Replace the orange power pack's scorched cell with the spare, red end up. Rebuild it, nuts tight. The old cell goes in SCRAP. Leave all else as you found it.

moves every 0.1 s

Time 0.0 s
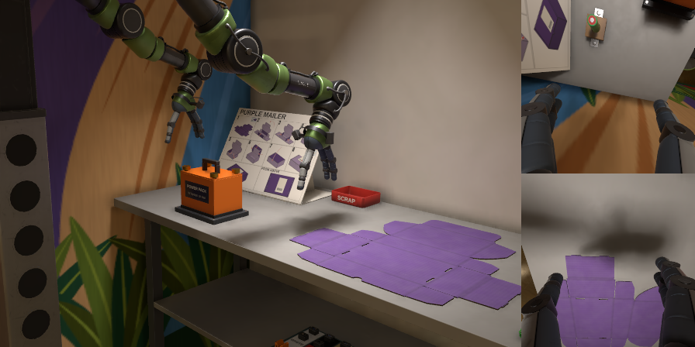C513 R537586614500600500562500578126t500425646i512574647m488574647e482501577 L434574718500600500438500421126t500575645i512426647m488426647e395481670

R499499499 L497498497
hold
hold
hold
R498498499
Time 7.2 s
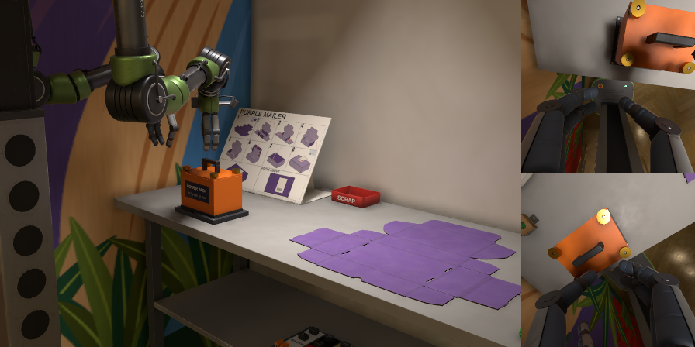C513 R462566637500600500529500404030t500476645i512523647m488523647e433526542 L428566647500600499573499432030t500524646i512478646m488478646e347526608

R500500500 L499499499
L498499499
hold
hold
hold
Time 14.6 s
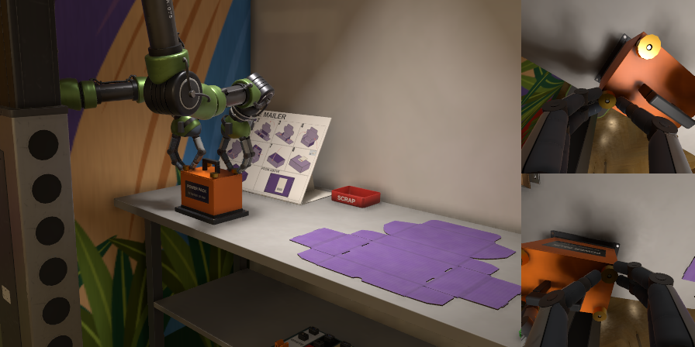C513 R481584643501600500585499448018t500482644i512516646m488518646e449524562 L444584651500600499595500467019t500519644i512483646m488484646e349525620

R500499500500552500500t500497500i500504500m500503500 L499499499500552500500t500503500i500496500m500496500
R500499500500560500500m500503500 L499499498500561499500
R500499500501563500500t500498500i500504500 L500499498500564499500
R500499500501564500500t500502501i500497501m500496500 L500499499499565499500t500498501i500504501m500503501
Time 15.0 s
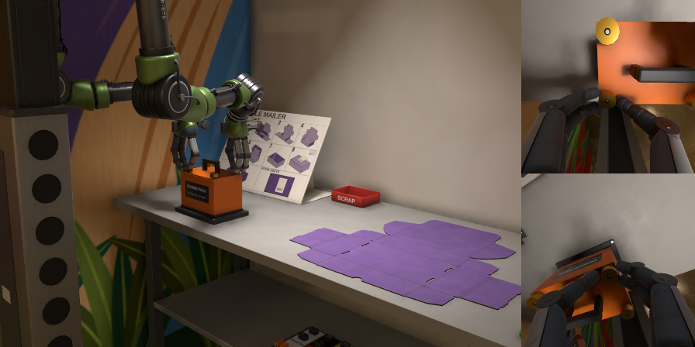C513 R481584643500600499538498407025t500479644i512520646m488521646e444526555 L444585651500600500557501418024t500521644i512480646m488481646e357526623

R499499500502564499500i500497501m500496500 L499499499499565500500
R500499500502561499500m500496500 L499499499499561500500t500497501i500504500
R499498501502546499500t500501500i500499500m500499500 L499499499499546500500t500499500i500502499m500501500
R499498501502524500500t500508497i500493498m500493498 L499499499499524500500t500493497i500507497m500505498
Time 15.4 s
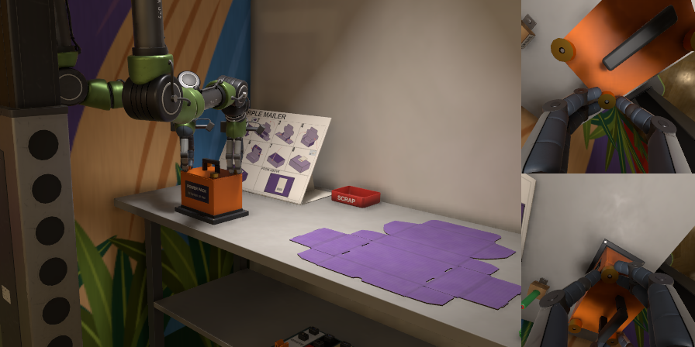C513 R482584643501600499483499402020t500481645i512517647m488518646e440526549 L444585651501600500503500400019t500519645i512482647m488483647e366526628

R498499500501493500500t500516493i500487495m500487495 L499499499500493501500t500498500i500502499m500501500
R498499500500466500500t500519492i500484494m500483494 L500499499500466501500t500498499i500503499m500503499
R498499500500448500500t500516493m500485494 L500499499500448500500t500494498i500507498m500506498
R497499500500439500500i500488495 L499499499500439500500t500491497i500508498m500508497
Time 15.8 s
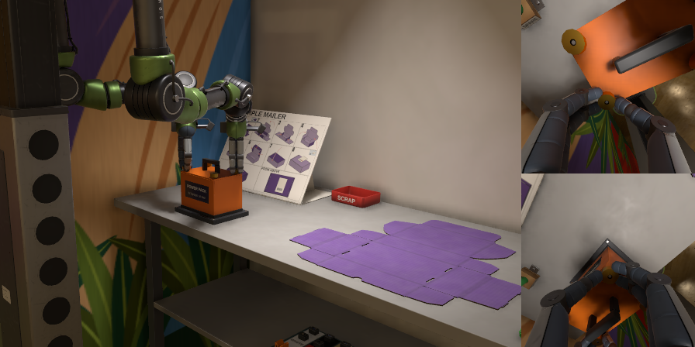C513 R482584643501600499511499401014t500484644i512513646m488516646e441526550 L444585651499600500531500405016t500517645i512484646m488485646e364526627

R498498500501436501500t500515494i500490496m500486495 L499499499500436500500
R498498499501435501500m500487495 L500499499500435499500t500491497i500507498m500508498
R498499499501435501500t500514494i500491496 L500499499500435499500t500490496m500508497
R499498499501438501500t500511496i500493497m500490497 L500499500500438499500t500493497i500506498m500506498
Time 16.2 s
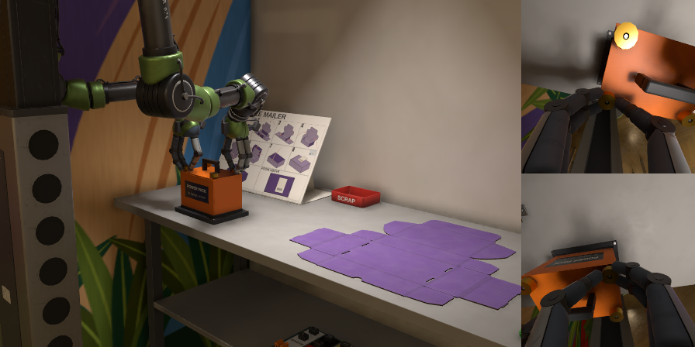C513 R481584644501600499566499425014t500484644i512513646m488516646e446525557 L444585651499600500580501440015t500517645i512485646m488485646e354526622

R499498499501454501500t500504499i500498499m500497499 L500499499500454499500t500498499i500502499m500502499
R500498499500476501500t500499500i500501500m500501500 L500499499500476498500t500501500i500499500m500499500
R500499499500507500500t500498500i500502500m500502500 L499499499501507499500t500502500i500498500m500497500
R500499500500534500500t500497500i500503500m500503500 L499499498501533499500t500503500i500497500m500497500
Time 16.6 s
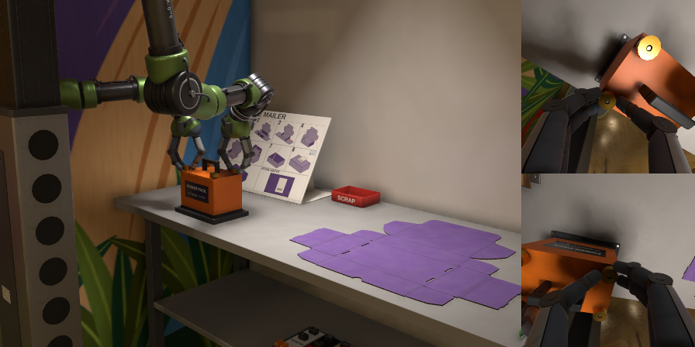C513 R481584644501600500585499448019t500481644i512515646m488519646e449524562 L444585651500600500594500467019t500519645i512483647m488483646e349525620

R500500499500552500500t500497500i500504500m500504500 L499499498501552500500t500504500i500496500m500496500
R500499500501560500500t500497500 L499499498500560499500t500505500i500494500m500494500
R500499500501563500500i500505500 L500499499499564499500t500503501
R500499500501564499500t500502501i500498501m500496500 L500499499499565500500t500497501i500505500m500504500
